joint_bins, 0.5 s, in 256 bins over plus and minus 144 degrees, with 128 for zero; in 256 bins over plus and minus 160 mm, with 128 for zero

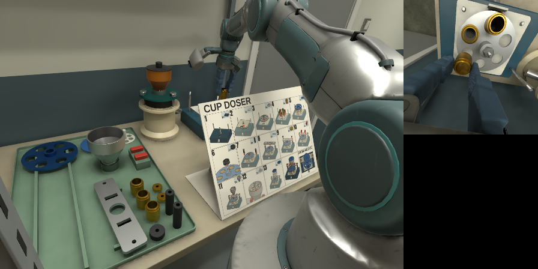R joints 25 69 37 3 68 -21, 754 -331 148, 11 0 -99, 10 100 1, 35. Torso joints 255. Base. Camera 1 275 483, 70 -50 -50, -54 -84 8

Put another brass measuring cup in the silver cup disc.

128 130 128 128 126 128 0 128 128 128 128
